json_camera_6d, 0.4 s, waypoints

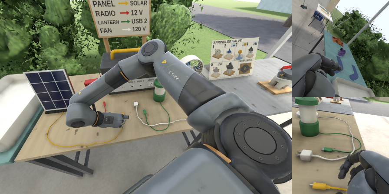R -147 122 575, -2 28 96, 99 12 -2, 13, tips 17 25 107, 26 67 109, 6 44 75, -13 40 66. L -555 206 -29, -16 -52 84, 97 -25 3, 96, tips 17 13 122, 29 -106 123, 6 -107 125, -18 -107 121. Base. Head -32 46. Camera 540, 0 -69 -72
{"right": {"position": [-0.147, 0.122, 0.575], "rotation": [0.116, -0.952, 0.283, 0.993, 0.116, -0.016], "gripper": 0.013, "thumb": [0.017, 0.025, 0.107], "index": [0.026, 0.067, 0.109], "middle": [0.006, 0.044, 0.075], "ring": [-0.013, 0.040, 0.066]}, "left": {"position": [-0.555, 0.206, -0.029], "rotation": [-0.197, -0.818, -0.540, 0.967, -0.254, 0.032], "gripper": 0.096, "thumb": [0.017, 0.013, 0.122], "index": [0.029, -0.106, 0.123], "middle": [0.006, -0.107, 0.125], "ring": [-0.018, -0.107, 0.121]}, "base": [0.000, 0.000, 0.000], "head": [-0.556, 0.808]}

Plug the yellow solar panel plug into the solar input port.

{"right": {"position": [-0.139, 0.119, 0.616], "rotation": [0.109, -0.953, 0.282, 0.994, 0.110, -0.011], "gripper": 0.013, "thumb": [0.017, 0.025, 0.107], "index": [0.026, 0.067, 0.109], "middle": [0.006, 0.044, 0.075], "ring": [-0.013, 0.041, 0.067]}, "left": {"position": [-0.554, 0.206, -0.029], "rotation": [-0.197, -0.818, -0.540, 0.967, -0.254, 0.032], "gripper": 0.096, "thumb": [0.017, 0.013, 0.122], "index": [0.029, -0.106, 0.124], "middle": [0.006, -0.107, 0.125], "ring": [-0.018, -0.107, 0.121]}, "base": [0.000, 0.000, -0.001], "head": [-0.555, 0.808]}
